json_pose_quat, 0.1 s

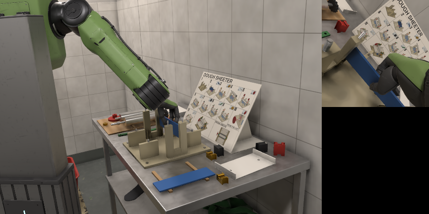R 304 -413 96, -20 -14 -97, 67 -75 -3, 2, tips 16 35 124, 21 53 125, 4 51 125, -13 48 122. Base. Camera -879 -558 533, 95 14 -28, 13 -99 -6
{"arm": {"position": [0.304, -0.413, 0.096], "rotation": [0.031, 0.926, 0.355, -0.120], "gripper": 0.002, "thumb": [0.016, 0.035, 0.124], "index": [0.021, 0.053, 0.125], "middle": [0.004, 0.051, 0.125], "ring": [-0.013, 0.048, 0.122]}, "base": [0.000, 0.000, 0.000]}

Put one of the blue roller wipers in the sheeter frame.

{"arm": {"position": [0.304, -0.414, 0.093], "rotation": [0.033, 0.925, 0.359, -0.117], "gripper": 0.000, "thumb": [0.017, 0.048, 0.120], "index": [0.020, 0.045, 0.122], "middle": [0.004, 0.050, 0.124], "ring": [-0.012, 0.047, 0.121]}}
